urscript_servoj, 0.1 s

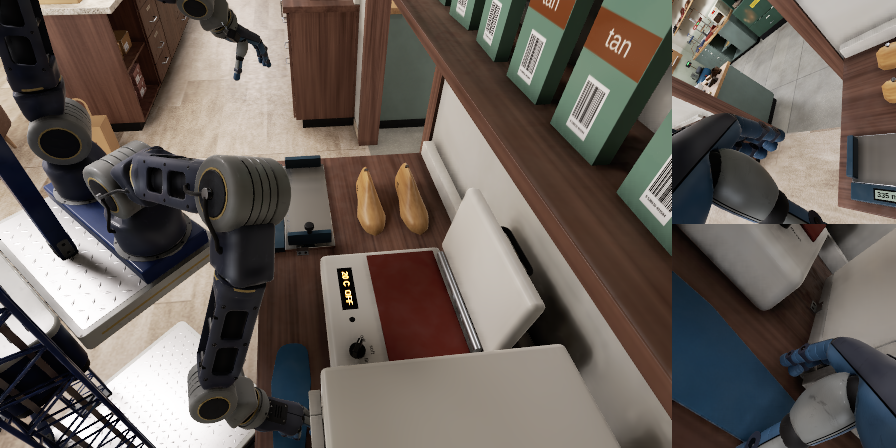R joints 84 63 -32 116 115 57 -152, 131 -588 927, 0 0 -100, 60 -80 0, 80, tips 12 -7 104, 20 86 105, 5 86 105, -8 34 55. L joints -28 1 4 116 -34 35 55, 602 -59 1311, 0 0 -100, -100 0 0, 81, tips 13 10 103, 18 -89 104, 3 -89 105, -11 -90 102. Torso joints 715. Camera -30 -821 1747, 56 43 -71, 62 -78 1
servoj([1.4677, 1.0928, -0.5599, 2.0209, 2.0096, 1.0035, -2.6593]) # right
rq_move(2) # right
set_thumb([0.012, -0.007, 0.104]) # right
set_index([0.020, 0.086, 0.105]) # right
set_middle([0.005, 0.086, 0.105]) # right
set_ring([-0.008, 0.034, 0.055]) # right
servoj([-0.4832, 0.0245, 0.0683, 2.0260, -0.5903, 0.6045, 0.9591]) # left
rq_move(0) # left
set_thumb([0.013, 0.010, 0.103]) # left
set_index([0.018, -0.089, 0.104]) # left
set_middle([0.003, -0.089, 0.105]) # left
set_ring([-0.011, -0.090, 0.102]) # left
set_torso([0.715])

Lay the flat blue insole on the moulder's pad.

servoj([1.4799, 1.1191, -0.5525, 2.0022, 2.0277, 1.0135, -2.6689]) # right
rq_move(3) # right
set_thumb([0.012, -0.006, 0.105]) # right
